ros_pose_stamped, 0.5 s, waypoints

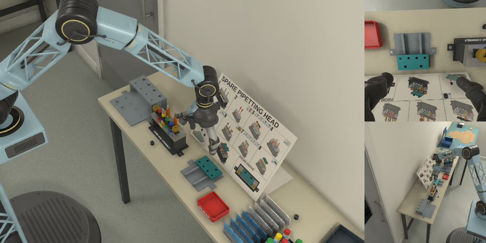R 657 -410 169, 0 2 -100, 8 100 2, 115, tips 0 -71 176, 30 125 157, 0 68 178, -30 125 157. Base. Camera -86 -1351 1509, 39 57 -72, 82 -57 0
pose: {position: {x: 0.6570, y: -0.4097, z: 0.1689}, orientation: {x: 0.039, y: 0.999, z: 0.010, w: 0.002}}
gripper: {position: 0.1155}
thumb: {thumb_x: 0.0000, thumb_y: -0.0705, thumb_z: 0.1760}
index: {index_x: 0.0303, index_y: 0.1249, index_z: 0.1567}
middle: {middle_x: 0.0000, middle_y: 0.0683, middle_z: 0.1783}
ring: {ring_x: -0.0303, ring_y: 0.1245, ring_z: 0.1570}
base: {forward: 0.0000, left: 0.0000, turn_left: 0.000}

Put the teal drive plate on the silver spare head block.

pose: {position: {x: 0.6620, y: -0.4461, z: 0.1136}, orientation: {x: -0.006, y: 1.000, z: 0.009, w: 0.005}}
gripper: {position: 0.1157}
thumb: {thumb_x: 0.0000, thumb_y: -0.0711, thumb_z: 0.1760}
index: {index_x: 0.0303, index_y: 0.1248, index_z: 0.1568}
middle: {middle_x: 0.0000, middle_y: 0.0690, middle_z: 0.1781}
ring: {ring_x: -0.0303, ring_y: 0.1244, ring_z: 0.1575}
